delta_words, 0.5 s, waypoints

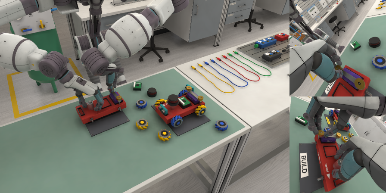R -257 704 782, -1 100 0, 98 1 -18, 37, tips 22 30 153, 34 87 154, 9 87 154. L -169 674 881, -1 100 4, -6 4 -100, 15, tips 23 -40 152, 33 -74 154, 8 -76 154. Base. Camera 780, -1 64 77, 100 1 0

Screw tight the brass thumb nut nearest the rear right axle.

R left 1 down 12 tipaway 0 open 7t500496500i501505501m499499500 L left 1 near 2 cw 3 tipright 1 close 15t496480494i499508497m500511495 B500500500
